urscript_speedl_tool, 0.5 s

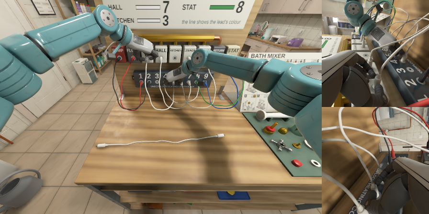R 68 302 542, 5 78 62, -100 7 -1, 6, tips 18 31 106, 18 60 108, 6 45 62. L -64 172 543, 5 75 66, -100 7 0, 10, tips 19 -29 106, 17 -65 108, 6 -43 70. Base. Head 0 41. Camera 412, 0 66 75, 100 0 0

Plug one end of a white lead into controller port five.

speedl(in_tool([0.000, 0.000, 0.000, 0.00, 0.00, 0.00]), a=5) # right
rq_move(230) # right
set_thumb([0.000, -0.002, 0.000]) # right
set_index([0.001, 0.002, -0.001]) # right
set_middle([0.000, 0.000, 0.000]) # right
speedl(in_tool([0.003, -0.002, -0.003, 0.00, -0.05, -0.01]), a=5) # left
rq_move(244) # left
set_thumb([0.000, 0.009, -0.001]) # left
set_index([0.002, 0.010, 0.001]) # left
set_middle([0.000, 0.000, 0.000]) # left
set_base([0.000, 0.000, 0.000])
set_head([0.00, 0.00])
